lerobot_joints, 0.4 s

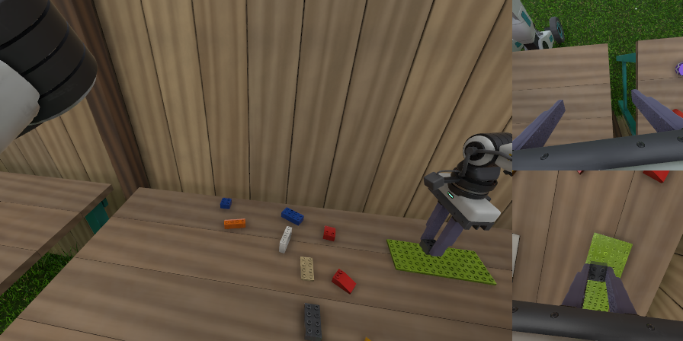R joints 100 39 -122 57 -69 73 -80, 585 -372 81, 0 1 -100, 100 6 0, 30. L joints 118 -11 93 105 63 85 88, 329 501 256, 0 0 -100, 0 100 0, 128. Torso joints 284. Base. Camera 158 10 552, 83 9 -56, 11 -99 0
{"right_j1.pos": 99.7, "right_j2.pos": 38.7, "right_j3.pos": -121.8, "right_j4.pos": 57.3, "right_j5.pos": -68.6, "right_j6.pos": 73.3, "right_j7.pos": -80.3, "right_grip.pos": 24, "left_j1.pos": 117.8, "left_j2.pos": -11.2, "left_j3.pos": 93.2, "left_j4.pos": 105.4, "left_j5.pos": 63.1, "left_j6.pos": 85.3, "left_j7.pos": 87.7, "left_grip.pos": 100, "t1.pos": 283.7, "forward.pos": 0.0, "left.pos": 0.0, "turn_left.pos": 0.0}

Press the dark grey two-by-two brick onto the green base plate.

{"right_j1.pos": 91.9, "right_j2.pos": 35.1, "right_j3.pos": -120.3, "right_j4.pos": 40.7, "right_j5.pos": -66.3, "right_j6.pos": 72.9, "right_j7.pos": -83.9, "right_grip.pos": 0, "left_j1.pos": 117.8, "left_j2.pos": -11.2, "left_j3.pos": 93.2, "left_j4.pos": 105.4, "left_j5.pos": 63.1, "left_j6.pos": 85.2, "left_j7.pos": 87.6, "left_grip.pos": 100, "t1.pos": 283.7, "forward.pos": -0.2, "left.pos": 0.0, "turn_left.pos": 0.0}
